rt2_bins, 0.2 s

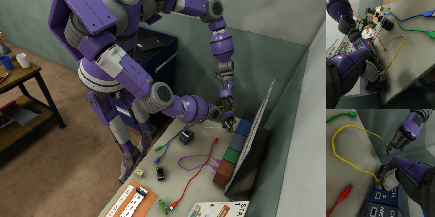R 523 165 732, 58 2 -82, 1 100 3, 1, tips 16 35 124, 16 58 125, 7 45 63, -11 43 56. L 472 290 761, 57 -3 -82, 1 100 -2, 1, tips 15 -35 124, 16 -58 125, 7 -45 63, -10 -43 55. Base. Camera 562 -591 1526, -36 62 -70, 85 52 2

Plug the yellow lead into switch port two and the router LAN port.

0 128 128 128 128 128 128 255 128 127 128 128 128 128 128 128 128 128 128 128 128 128 128 128 128 128 254 128 128 128 128 128 128 128 128 128 128 128 128 128 128 128
